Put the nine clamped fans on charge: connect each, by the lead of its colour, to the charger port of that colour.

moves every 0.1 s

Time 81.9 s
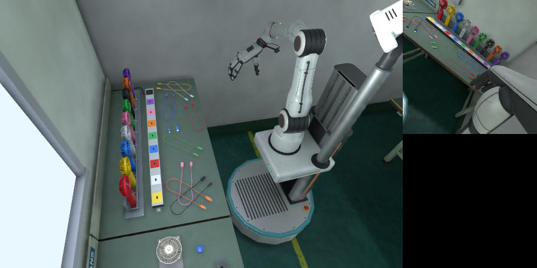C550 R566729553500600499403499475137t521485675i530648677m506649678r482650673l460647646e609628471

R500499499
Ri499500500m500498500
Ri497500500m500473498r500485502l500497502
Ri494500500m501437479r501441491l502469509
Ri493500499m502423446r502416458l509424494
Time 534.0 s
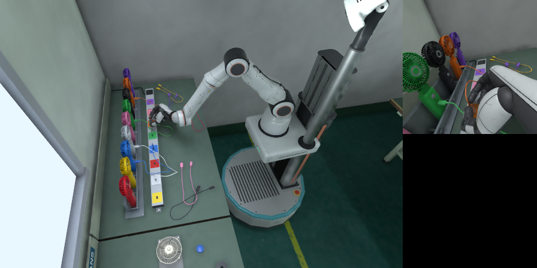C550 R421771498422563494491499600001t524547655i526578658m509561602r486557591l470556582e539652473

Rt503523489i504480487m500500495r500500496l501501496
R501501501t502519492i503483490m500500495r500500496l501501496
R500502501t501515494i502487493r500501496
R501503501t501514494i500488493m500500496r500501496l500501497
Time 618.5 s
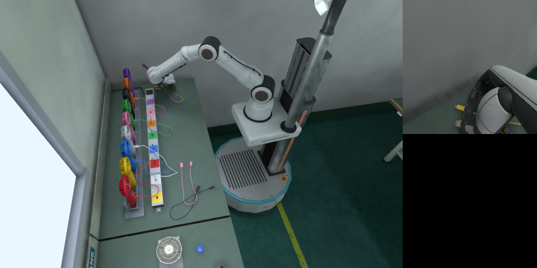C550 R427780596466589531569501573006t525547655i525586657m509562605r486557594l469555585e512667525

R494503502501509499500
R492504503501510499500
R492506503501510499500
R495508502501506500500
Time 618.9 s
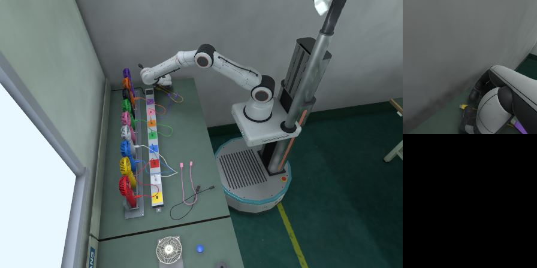C550 R424782598472589536578499562006t525547655i525586657m509562605r486557594l469555585e506678526

R497510501
R500507501
R500504500
R499503498
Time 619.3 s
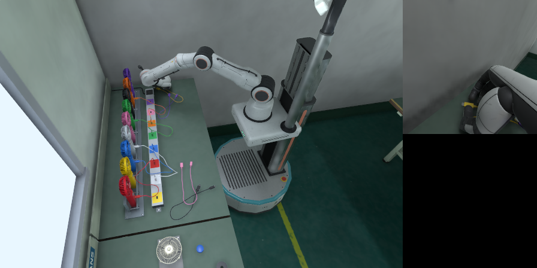C550 R423785598472589537579499561006t526548654i525586657m509562605r486557594l469555585e504681526

R498502496500500499500t498499501
R499502496502500497500t498498501
R499501497503500496500t497497501
R500502497t497496501
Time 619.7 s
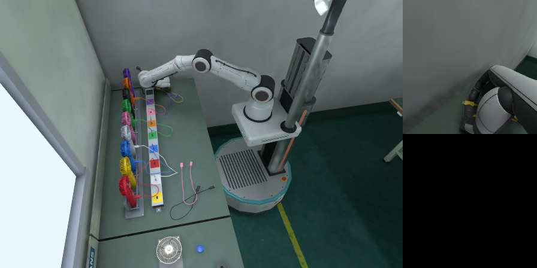C550 R422786598476589539579495561004t526549654i525586657m509562605r486557594l469555585e503685525

Rt496496502
R501502498501499499500t496495502
Rt496495502
Rt496494502
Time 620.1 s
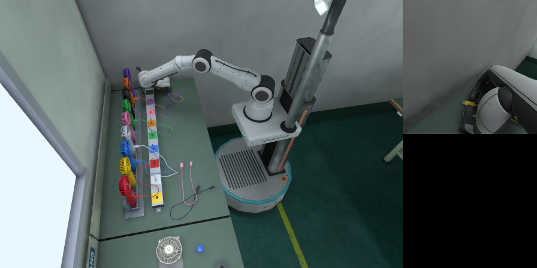C550 R422786598476589539579495561004t526549654i525586657m509562605r486557594l469555585e503685525

Rt495494502
hold
R501500497t495493502
R501498497t497499502i500497500
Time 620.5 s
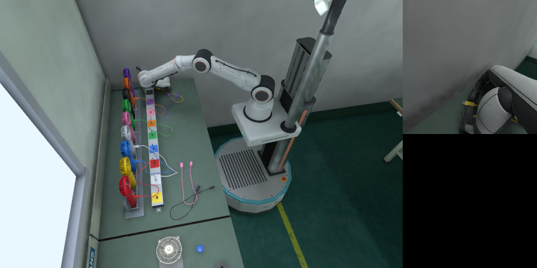C550 R422785598476589538579495561005t525548654i525586657m509562605r486557594l469555585e503685525

Rt498504501i500495500
R501499497t499505500i500495500
Rt499505500i500495500
Rt499503500i501495500
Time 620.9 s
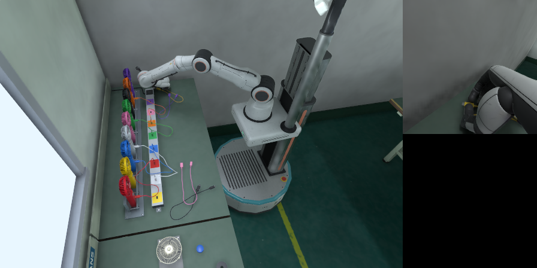C550 R422785597476589539579495561000t525553655i526581657m509562605r486557594l469555585e503685525

R502500499501500500500t499503500i501494500
Rt499500499i500498498m500500499r500500499l501500499
Rm500500497r500501497l501501497
R501500500m500500495r500500496l501500496
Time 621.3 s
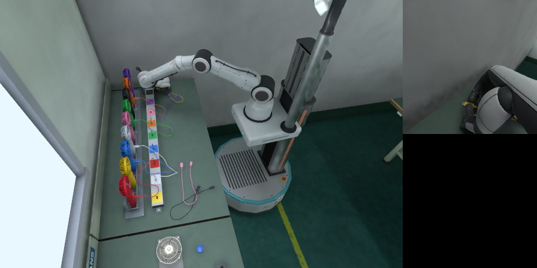C550 R422785597476589539579494561000t525552655i526580657m509562604r486557593l470556584e503685525

Rr500500496l500500497
Rm500500496r499501497l500500497
hold
hold
R502498500
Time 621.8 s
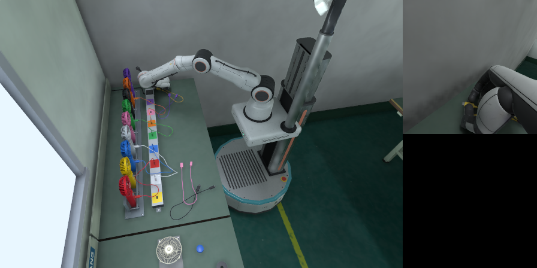C550 R422785597476589539579495561000t525552655i526580656m509562599r486558588l470556580e503685525

R502497500
R501497500
R501496499
R501491499
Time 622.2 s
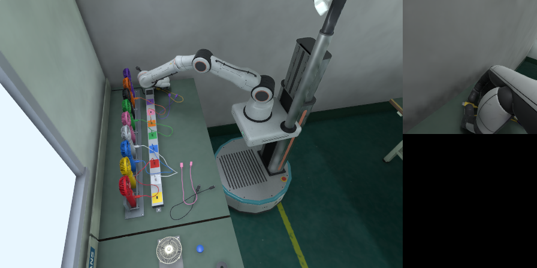C550 R422784597476589539579494561000t524552655i526580656m509562599r486558588l470556579e503684525

R501486500t501502499r500500499
R501490500
R501496500
Ri500498500l501501500
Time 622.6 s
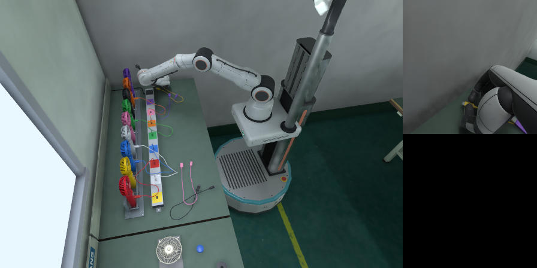C550 R422781597476589539579494561000t525552655i526580656m509562599r486558587l470556579e504682525

hold
hold
hold
R501498499
